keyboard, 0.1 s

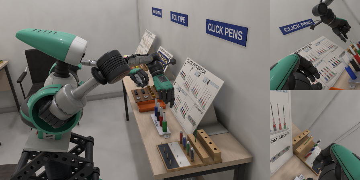R 116 488 946, 4 100 -7, 35 -8 -93, 19, tips 15 23 124, 15 70 126, 6 43 74, -10 40 66, -21 39 59. L 7 507 1246, 51 74 -44, -63 67 39, 8, tips 15 -35 125, 21 -58 125, 4 -59 126, -12 -59 122, -28 -61 110. Base. Camera 1446, -3 40 92, 100 8 0

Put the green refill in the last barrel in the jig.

R> d12 s16 e2
